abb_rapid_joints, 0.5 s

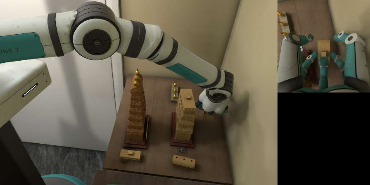R joints -37 79 47 38 43 61, 615 544 83, -4 49 -87, 64 -66 -40, 53, tips 0 -57 147, 54 -18 146, 15 21 149, 12 -17 93, -24 -8 148. Torso joints 781. Base. Camera 623 -163 753, -31 67 -67, 91 42 0
MoveAbsJ [-36.7,79.4,47.4,37.5,42.9,60.6], vmax, fine, tool0;
g_MoveTo 53.1;
Set_thumb [0.0,-57.0,146.5];
Set_index [54.0,-17.9,146.3];
Set_middle [15.1,21.0,148.6];
Set_ring [12.1,-16.9,92.8];
Set_little [-23.8,-7.8,148.4];
Set_torso [781.3];
Set_base [0.0,0.0,0.0];

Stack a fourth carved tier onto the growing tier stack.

MoveAbsJ [-36.3,64.6,56.0,30.6,56.9,51.3], vmax, fine, tool0;
g_MoveTo 38.2;
Set_thumb [0.0,-57.3,147.0];
Set_index [54.0,-18.0,146.2];
Set_middle [2.9,10.4,141.6];
Set_ring [12.1,-16.8,92.8];
Set_little [-10.1,1.0,141.3];
